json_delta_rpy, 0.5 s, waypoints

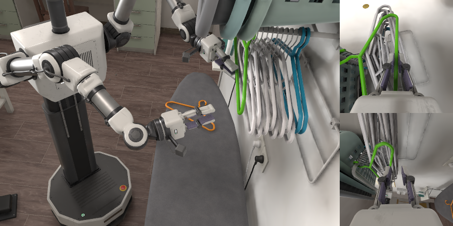R 771 96 1454, 38 91 15, 11 11 -99, 26. L 711 255 1511, 98 -13 -13, -10 21 -97, 9. Camera 1129 -423 2043, -51 51 -69, 66 74 6

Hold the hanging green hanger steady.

{"right": {"position": {"x": 42.9, "y": 54.3, "z": 22.2}, "rotation": {"roll": 10.0, "pitch": 8.2, "yaw": -4.2}}, "left": {"position": {"x": -0.1, "y": 0.8, "z": -2.5}, "rotation": {"roll": -0.3, "pitch": 0.2, "yaw": 0.1}, "grip": 0.00}}
